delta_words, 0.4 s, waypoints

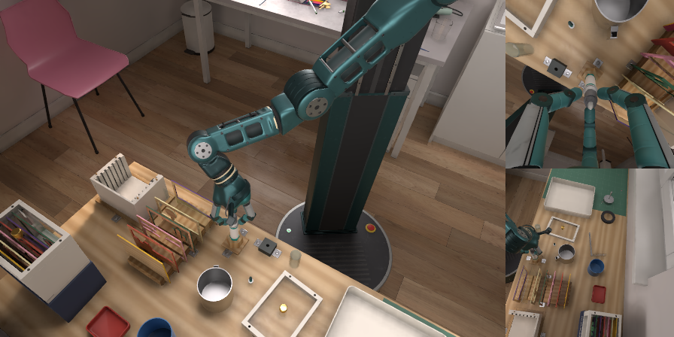R -55 819 538, 0 100 0, -88 0 48, 29, tips 0 -23 152, 20 11 152, -20 11 152. Base. Camera 959, 0 76 65, 100 0 0

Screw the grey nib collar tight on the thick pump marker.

R right 0 cw 1 close 8t500505500i496498500m502499500 B500500500
